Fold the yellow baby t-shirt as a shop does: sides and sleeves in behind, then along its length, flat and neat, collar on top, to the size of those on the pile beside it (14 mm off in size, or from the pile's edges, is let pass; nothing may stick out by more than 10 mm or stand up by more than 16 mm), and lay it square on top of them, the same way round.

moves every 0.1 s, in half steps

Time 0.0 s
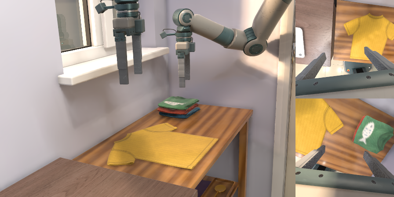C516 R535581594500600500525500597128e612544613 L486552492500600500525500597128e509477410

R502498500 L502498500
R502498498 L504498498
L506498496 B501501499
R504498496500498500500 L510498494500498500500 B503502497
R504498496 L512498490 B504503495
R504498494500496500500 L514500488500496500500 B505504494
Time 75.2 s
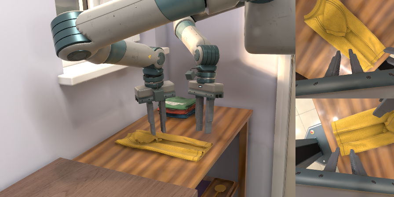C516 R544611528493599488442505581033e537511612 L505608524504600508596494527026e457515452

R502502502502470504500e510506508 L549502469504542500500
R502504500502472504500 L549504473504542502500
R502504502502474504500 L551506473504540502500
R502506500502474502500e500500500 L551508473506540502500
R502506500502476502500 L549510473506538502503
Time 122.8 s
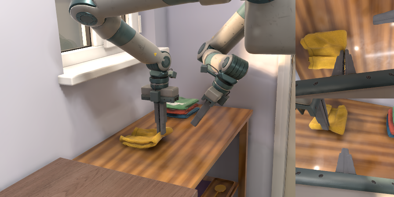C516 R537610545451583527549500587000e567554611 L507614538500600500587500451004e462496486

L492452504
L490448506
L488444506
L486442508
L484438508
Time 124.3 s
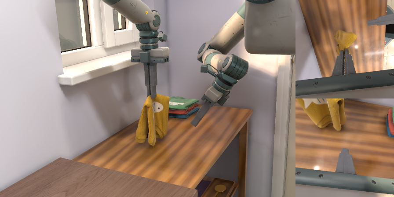C516 R537610545451583527549500587000e567554611 L500581542500600500588500452003e460469481

L496456500
L498462500500496500500
L500464500
L500470500
L500476498
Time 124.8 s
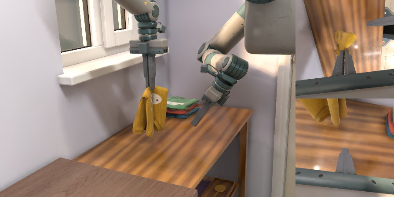C516 R537610545451583527549500587000e567554611 L499572542500600500589500453003e461464479

L500484498
hold
hold
hold
hold
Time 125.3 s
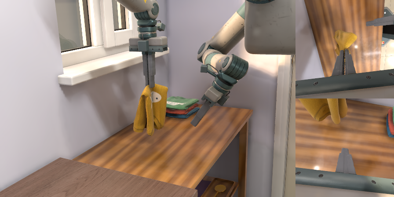C516 R537610545451583527549500587000e567554611 L499571542500600500589500453003e461463478

hold
hold
hold
hold
hold
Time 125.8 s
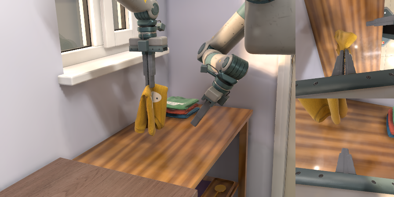C516 R537610545451583527549500587000e567554611 L499571542500600500589500453003e461463478

hold
hold
hold
hold
hold
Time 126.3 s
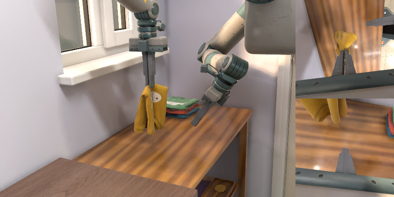C516 R537610545451583527549500587000e567554611 L499571542500600500589500453003e461463478

hold
hold
hold
Re512506500
R500498498e536522499
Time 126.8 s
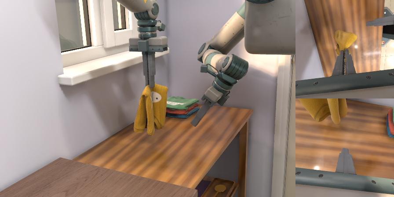C516 R537609545451583527549500587000e567555611 L499571542500600500589500453003e461463478

Re560538498
Re574548496
Re580550492
Re580550488
Re581548482
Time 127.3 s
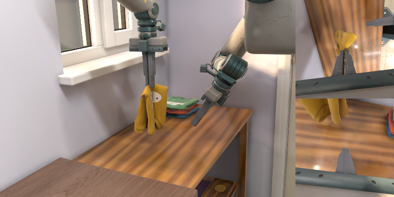C516 R537609545451583527549500587000e581564609 L499571542500600500589500453003e461463478

Re579546478
Re577544474
hold
L502498498
hold
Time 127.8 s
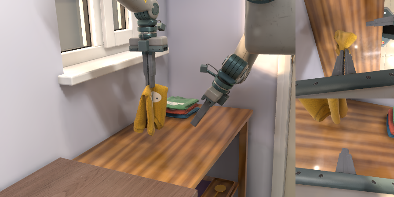C516 R537609545451583527549500587000e594572605 L499571542500600500589500453003e461463478

hold
hold
hold
hold
hold
hold
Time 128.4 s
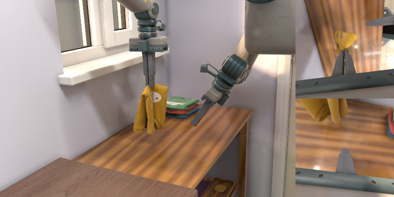C516 R537609545451583527549500587000e594572605 L499571542500600500589500453003e461463478

hold
L504494502502496500500
L504492508502492500500
L506488512502490498500
L508488516502490498500
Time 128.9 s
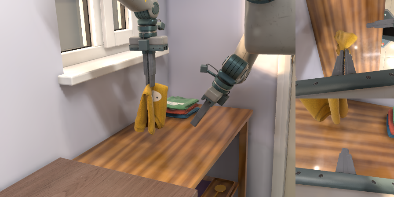C516 R537609545451583527549500587000e594572605 L499570543500600500590500456003e461463479

L509486518502488498500
L509484520504486498500
L511482524504484498500e506492512
L511482526504482496500e508492514
L513482530504482496500
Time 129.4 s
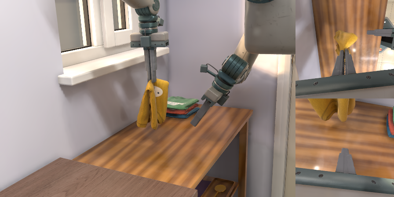C516 R537609545451583527549500587000e594571605 L501567548502600503594499466003e462461481

L513482532506480496500
L515480536506478496500
L517480540506476494500
L519482543506476494500
L519484547508476494500
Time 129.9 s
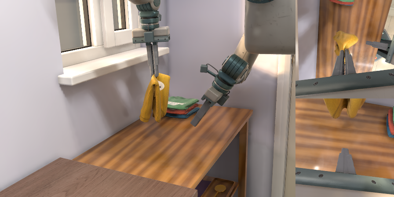C516 R537609545451583527549500587000e594572605 L504564556504600507598497481003e463461484

L521484551508474494500
L521486553508472492500
L522488555508470490500
L522490557508470490500e511508526
L524490563510470488500e513510530
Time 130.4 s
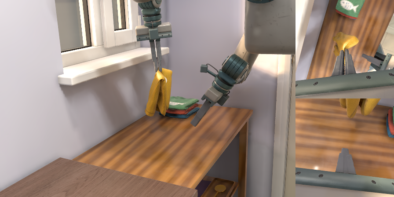C516 R537609545451583527549500587000e594572605 L508561567508599513600492500003e465462489

L526492567510468488500
L528492573510466486500
L530494579510464486500
L530494583512464484500
L534494587513464482500
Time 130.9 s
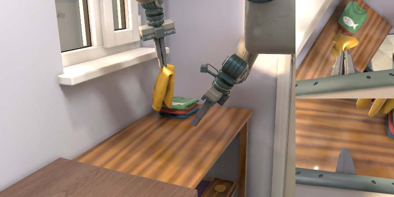C516 R537609545451583527549500587000e594571605 L512560581512597521596483521003e469465497

L533496589513464480500
L535496589513464478500e523530543
L533496589513464478500
L534494587513466478500
L534496583511468478500
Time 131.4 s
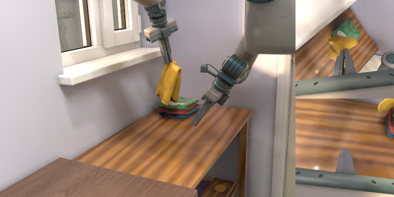C516 R537610545451583527549500587000e594572605 L520560602520592534583466544003e474471505

L532496579511470480500
L532496575511474480500
L530498569511476482500
L530498565511478482500
L528500563511480482500
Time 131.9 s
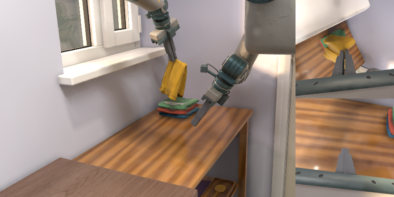C516 R537609545451583527549500587000e594572605 L526560618525587544568452556003e479478513

L528500561509480482500
L526502557509482482500
L527502553509484482500
L525504551508484484500
L525504549508486484500e525528525
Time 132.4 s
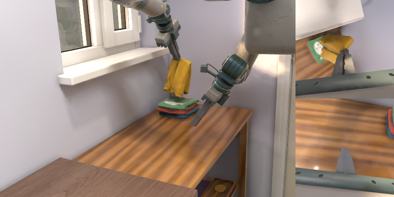C516 R537609545451583527549500587000e594572605 L531561629529581551555442561003e483485518

Re506502498 L523504545508486486500e525528523
L521504541506488486500e523528521
R502500498 L521504537506490488500e521536519
L517502534506492488500e521530519
L517504530506492490500e520530515
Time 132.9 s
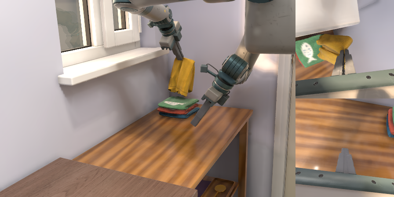C516 R537609545451583527549500587000e595572605 L535562639532576557543435562003e488491522

L515502528506492490500
L515502524506494492500
L513502520504494492500
L511500518504496494500
hold
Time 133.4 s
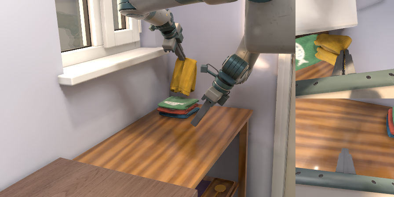C516 R537610545451583527549500587000e595572605 L539563645534571561536430562003e491495525

L506498504
L502498498
hold
hold
hold
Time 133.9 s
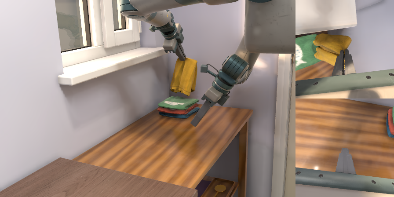C516 R537610545451583527549500587000e595572605 L539563646535571561535429562003e492496525

hold
L500496494
hold
hold
hold
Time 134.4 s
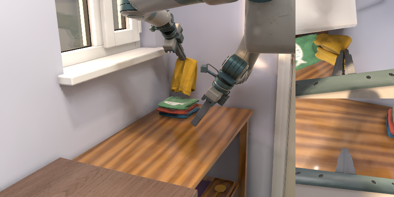C516 R537610545451583527549500587000e595572605 L539563646535571561535429562003e492496525

hold
hold
hold
hold
hold
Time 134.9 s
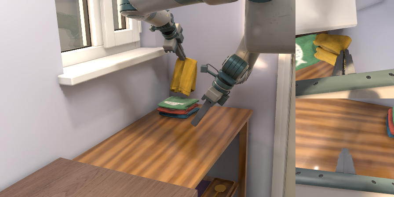C516 R537610545451583527549500587000e595572605 L539563646535571561535429562003e492496525

hold
hold
hold
hold
hold
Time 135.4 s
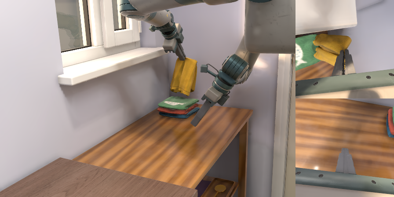C516 R537610545451583527549500587000e595572605 L539563646535571561535429562003e492496525

hold
hold
hold
hold
hold
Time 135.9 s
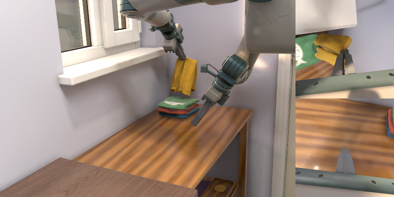C516 R537610545451583527549500587000e595572605 L539563646535571561535429562003e492496525

hold
hold
hold
hold
L498496486498500500500
